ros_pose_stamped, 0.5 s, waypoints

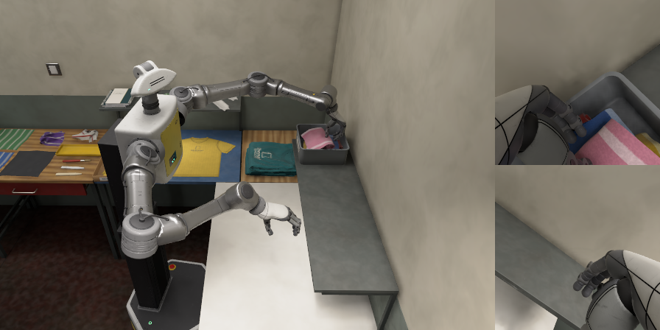R 621 -308 482, 20 4 -98, 97 16 20, 69, tips 12 8 134, 25 94 135, 7 94 135, -11 94 131. L 809 429 426, -29 -5 -96, -95 -15 29, 28, tips 15 -29 134, 25 -73 136, 7 -73 135, -11 -73 131. Base. Camera 649 -1256 1485, -13 79 -61, 99 16 0
right_pose: {position: {x: 0.6210, y: -0.3083, z: 0.4823}, orientation: {x: 0.645, y: 0.757, z: 0.079, w: 0.065}}
right_gripper: {position: 0.0692}
right_thumb: {thumb_x: 0.0117, thumb_y: 0.0082, thumb_z: 0.1339}
right_index: {index_x: 0.0247, index_y: 0.0935, index_z: 0.1353}
right_middle: {middle_x: 0.0065, middle_y: 0.0937, middle_z: 0.1354}
right_ring: {ring_x: -0.0113, ring_y: 0.0941, ring_z: 0.1311}
left_pose: {position: {x: 0.8091, y: 0.4288, z: 0.4260}, orientation: {x: 0.751, y: -0.644, z: -0.095, w: 0.112}}
left_gripper: {position: 0.0283}
left_thumb: {thumb_x: 0.0150, thumb_y: -0.0286, thumb_z: 0.1340}
left_index: {index_x: 0.0248, index_y: -0.0730, index_z: 0.1358}
left_middle: {middle_x: 0.0066, middle_y: -0.0731, middle_z: 0.1349}
left_ring: {ring_x: -0.0113, ring_y: -0.0733, ring_z: 0.1312}
base: {forward: 0.0000, left: 0.0000, turn_left: 0.000}

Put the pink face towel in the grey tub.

right_pose: {position: {x: 0.6206, y: -0.3081, z: 0.4826}, orientation: {x: 0.645, y: 0.757, z: 0.079, w: 0.065}}
right_gripper: {position: 0.0696}
right_thumb: {thumb_x: 0.0112, thumb_y: 0.0077, thumb_z: 0.1338}
right_index: {index_x: 0.0247, index_y: 0.0937, index_z: 0.1353}
right_middle: {middle_x: 0.0065, middle_y: 0.0940, middle_z: 0.1354}
right_ring: {ring_x: -0.0113, ring_y: 0.0943, ring_z: 0.1311}
left_pose: {position: {x: 0.8031, y: 0.4301, z: 0.4558}, orientation: {x: 0.751, y: -0.643, z: -0.096, w: 0.113}}
left_gripper: {position: 0.0598}
left_thumb: {thumb_x: 0.0120, thumb_y: -0.0116, thumb_z: 0.1340}
left_index: {index_x: 0.0249, index_y: -0.0899, index_z: 0.1352}
left_middle: {middle_x: 0.0066, middle_y: -0.0896, middle_z: 0.1349}
left_ring: {ring_x: -0.0113, ring_y: -0.0905, ring_z: 0.1313}
base: {forward: 0.0006, left: 0.0002, turn_left: 0.000}
